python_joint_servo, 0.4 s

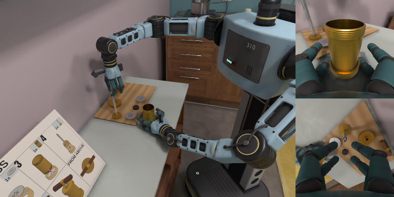R joints 88 46 -88 76 88 -90 109, 562 -289 169, 0 0 -100, 18 -98 0, 27, tips 19 -22 130, 19 22 130, -19 21 130, -19 -22 130. L joints 50 13 -97 70 18 19 124, 438 -183 32, 17 -97 -18, -98 -18 0, 95, tips 19 55 131, 19 -56 131, -19 -38 134, -19 38 133. Torso joints 708. Base. Camera 672 512 694, -26 -76 -60, -93 36 -6
right.servo_j([1.535, 0.802, -1.531, 1.320, 1.541, -1.577, 1.909])
right.gripper.move(0.027)
right.move_thumb(0.019, -0.022, 0.130)
right.move_index(0.019, 0.022, 0.130)
right.move_middle(-0.019, 0.021, 0.130)
right.move_ring(-0.019, -0.022, 0.130)
left.servo_j([0.869, 0.228, -1.691, 1.230, 0.306, 0.336, 2.162])
left.gripper.move(0.095)
left.move_thumb(0.019, 0.055, 0.131)
left.move_index(0.019, -0.056, 0.131)
left.move_middle(-0.019, -0.038, 0.134)
left.move_ring(-0.019, 0.038, 0.133)
torso.move(0.708)
base.move(0.000, 0.000, 0.000)

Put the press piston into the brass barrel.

right.servo_j([1.490, 0.790, -1.540, 1.303, 1.521, -1.528, 1.905])
right.gripper.move(0.026)
right.move_thumb(0.019, -0.021, 0.131)
right.move_index(0.019, 0.021, 0.131)
right.move_middle(-0.019, 0.022, 0.131)
right.move_ring(-0.019, -0.021, 0.131)
left.servo_j([0.869, 0.229, -1.691, 1.231, 0.306, 0.335, 2.162])
left.move_thumb(0.019, 0.056, 0.131)
left.move_middle(-0.019, -0.018, 0.131)
left.move_ring(-0.019, 0.019, 0.131)
